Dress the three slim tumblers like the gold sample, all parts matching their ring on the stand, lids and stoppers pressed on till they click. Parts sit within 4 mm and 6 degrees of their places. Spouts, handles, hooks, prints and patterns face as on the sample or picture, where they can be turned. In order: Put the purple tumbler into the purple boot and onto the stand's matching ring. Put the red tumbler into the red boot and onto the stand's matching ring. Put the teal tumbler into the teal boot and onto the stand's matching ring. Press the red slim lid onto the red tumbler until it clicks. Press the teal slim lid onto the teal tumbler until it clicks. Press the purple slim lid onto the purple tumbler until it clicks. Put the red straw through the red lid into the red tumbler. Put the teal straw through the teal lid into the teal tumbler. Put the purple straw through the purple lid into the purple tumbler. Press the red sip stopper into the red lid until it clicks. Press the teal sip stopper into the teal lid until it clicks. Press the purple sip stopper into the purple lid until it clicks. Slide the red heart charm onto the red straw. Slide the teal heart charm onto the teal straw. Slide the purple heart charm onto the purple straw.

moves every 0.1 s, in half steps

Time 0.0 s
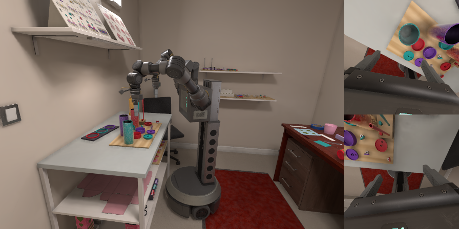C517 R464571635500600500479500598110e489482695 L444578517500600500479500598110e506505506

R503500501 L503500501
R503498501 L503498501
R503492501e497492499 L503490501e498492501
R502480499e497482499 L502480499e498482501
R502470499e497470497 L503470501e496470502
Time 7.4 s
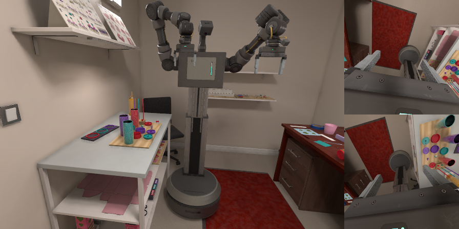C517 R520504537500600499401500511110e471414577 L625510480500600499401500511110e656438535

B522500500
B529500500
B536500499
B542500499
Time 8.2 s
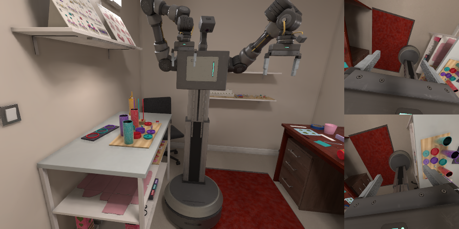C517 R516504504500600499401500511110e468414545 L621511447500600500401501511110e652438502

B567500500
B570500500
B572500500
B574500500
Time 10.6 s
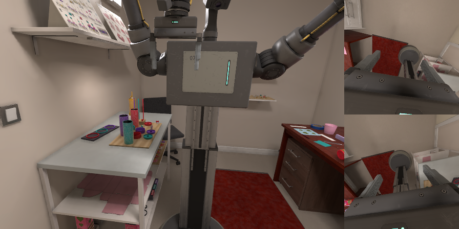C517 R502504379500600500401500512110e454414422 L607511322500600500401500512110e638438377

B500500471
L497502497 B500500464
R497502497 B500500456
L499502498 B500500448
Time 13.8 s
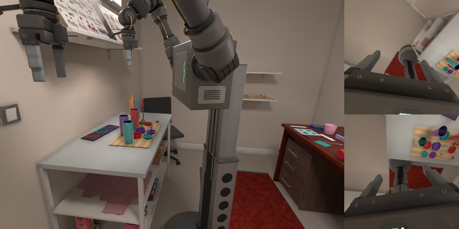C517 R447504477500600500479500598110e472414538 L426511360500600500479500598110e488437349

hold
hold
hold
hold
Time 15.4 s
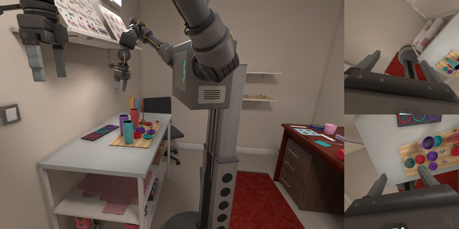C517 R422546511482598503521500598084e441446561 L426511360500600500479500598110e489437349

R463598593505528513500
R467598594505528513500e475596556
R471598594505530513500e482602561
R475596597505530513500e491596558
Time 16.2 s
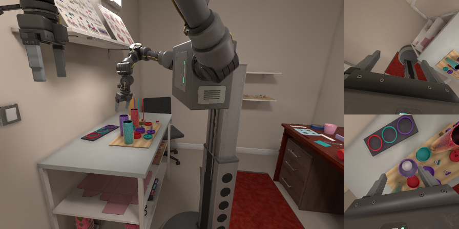C517 R412581546472594518554500584084e438481582 L426511360500600500479500598110e489437349

R494540544504514505500
R497528529
R499512513501504502500
hold
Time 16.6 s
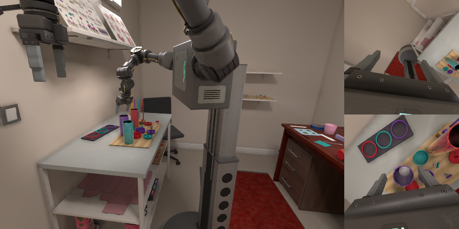C517 R411586551471593521558499581084e439486586 L426511360500600500479500598110e489437349

hold
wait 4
R504500498
hold
hold
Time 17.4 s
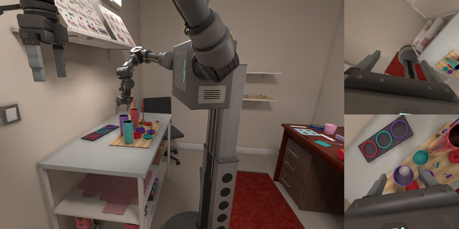C517 R411586551471593521558500581084e439486586 L426511360500600500479500598110e489437349

hold
R504518500
R504540500e496536502
R506560500e494560500
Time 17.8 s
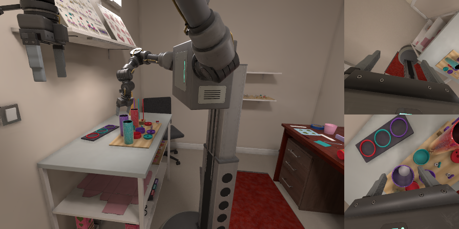C517 R412591551471593521558499581084e438489585 L426511360500600500479500598110e489437349

R506568498e494568500
R506556498e499556498
R504538500e500538504
R502516499
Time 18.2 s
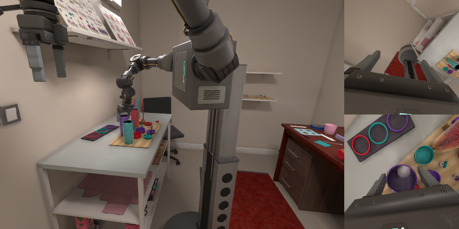C517 R412601551472593521558499581084e438500586 L426511360500600500479500598110e489438349

hold
R502500499
R503500501501500502460
R503500501500500500460
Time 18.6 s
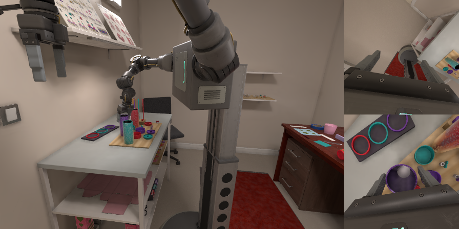C517 R412601551471593521558500581084e438501586 L426511360500600500479500598110e489437349

R503500501500500500460
R502498499500500500460
R502498499500500500460
R502498499500500500490
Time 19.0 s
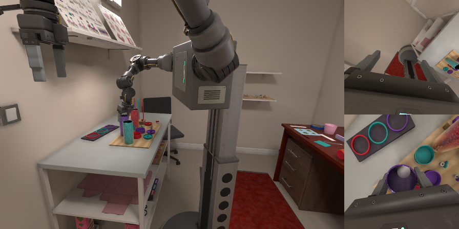C517 R412601551471593521558499581065e438501586 L426511360500600500479500598110e489437349

R503498501498500501490
R503498501499500503490
hold
hold
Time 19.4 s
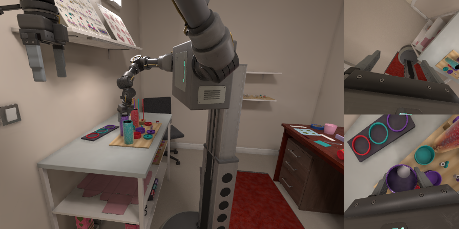C517 R412601551470593521558500581065e438501586 L426511360500600500479500598110e489437349

hold
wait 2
R504474500500502500500
R508450503500506500500
R517444510500516500500
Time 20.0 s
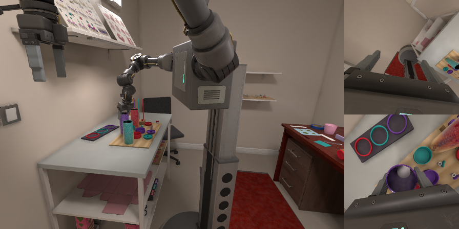C517 R413596551471593522560500580065e439498587 L426511360500600500479500598110e489437349

R532460521500528500500
R552474533500542500500
R568482544500556500500e503478501
R580488554502568499500e503472501
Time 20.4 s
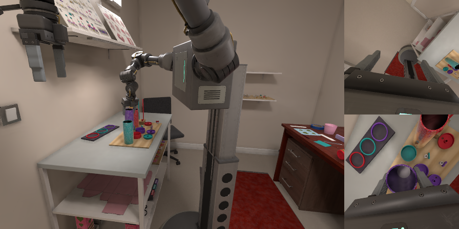C517 R423591558479593529582501557065e440494588 L426511360500600500479500598110e489437349

R589492559502574499500e511480511
R581496551502568499500e516492517
R566500540500556500500
R546506527500538500500
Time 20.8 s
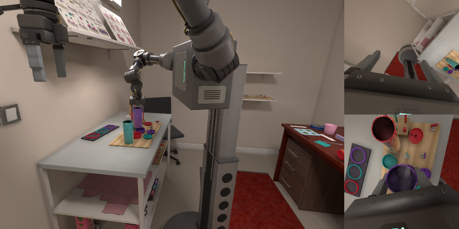C517 R437590568493593535598500519065e443492592 L426511360500600500479500598110e489437349

R529506518500524500500
R516504508500512500500
hold
hold
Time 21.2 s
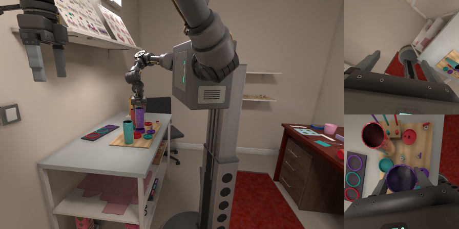C517 R440591569496593535599500511065e445493593 L426511360500600500479500598110e489437349

hold
hold
hold
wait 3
R503500492
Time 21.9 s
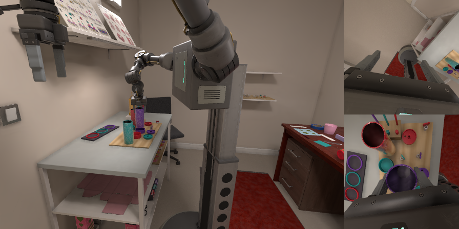C517 R440591569496593535599500511065e445493593 L426511360500600500479500598110e489437349

R506502482
R507506480
R506506482
R503510490
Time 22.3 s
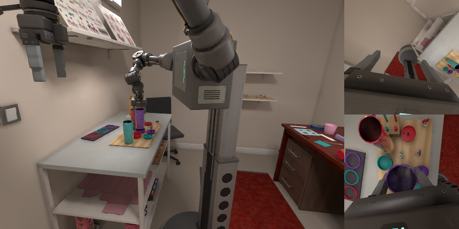C517 R440593566496593536599500511065e442494590 L426511360500600500479500598110e489437349

R503512497
R503516501
R503516501
R502518499
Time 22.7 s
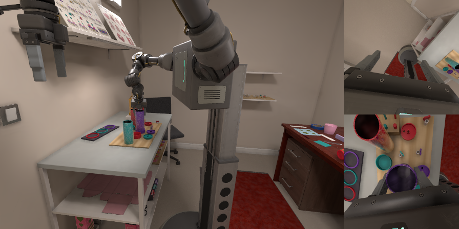C517 R440596566496593535599500511065e441496589 L426511360500600500479500598110e489437349

R502522499
R503530501
R502538504
R500538506
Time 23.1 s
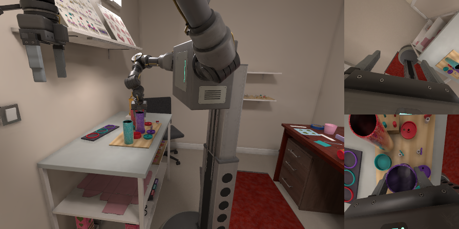C517 R440599565496593536599500511065e440498588 L426511360500600500479500598110e489437349

R500536506
R502526506
R503524503
hold
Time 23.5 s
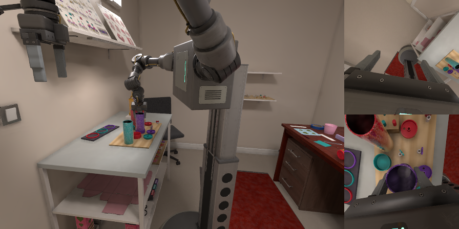C517 R440601566495593536599501511065e440500588 L427511359500600500479500598110e489437349

hold
R502526506
hold
hold
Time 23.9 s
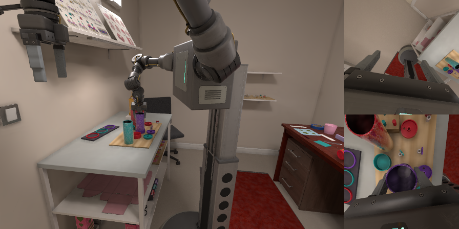C517 R440601566495593536599501511065e440500588 L427511359500600500479500598110e489437349

R500498506
R499468507e504472505
R485428511
R470402512e521420515
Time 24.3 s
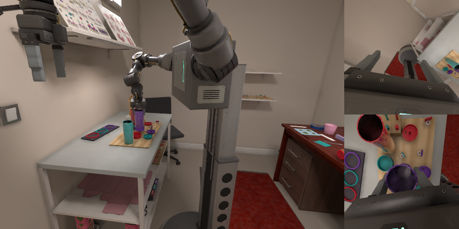C517 R438593567496594535599500511065e442495590 L425511361500600499479501598110e489437349

R450418516e523430514
R432452524e512456504
R404482535
R385498545
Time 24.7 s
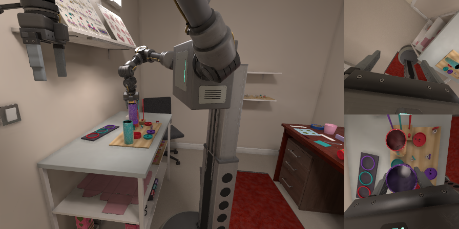C517 R423584572497593536599499511065e445485593 L426511360500600500479500598110e489437349

R375508549
R373508548
R374510547
R374512545
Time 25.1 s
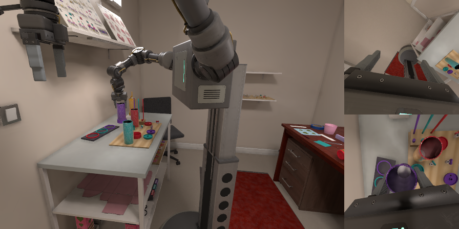C517 R398586582497594535599499511065e441487589 L426511360500600500479500598110e489437349

R377522544
R385528541
R407532536
R429530527
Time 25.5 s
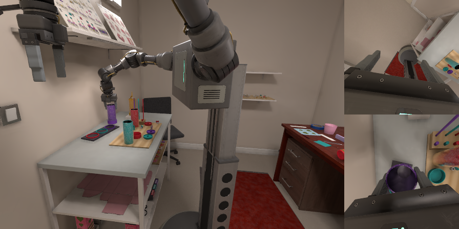C517 R377591590497594535599499511065e432493577 L426511360500600500479500598110e489437349

R457524516
R477518507
R493510503
R498504501
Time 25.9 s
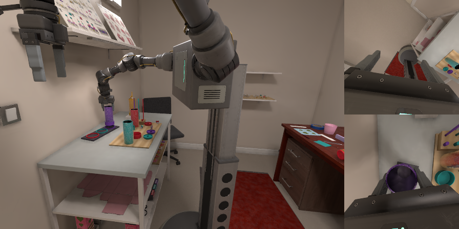C517 R372595591496593535599500511065e428499570 L426511360500600500479500598110e489437349

hold
hold
hold
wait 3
R504498500
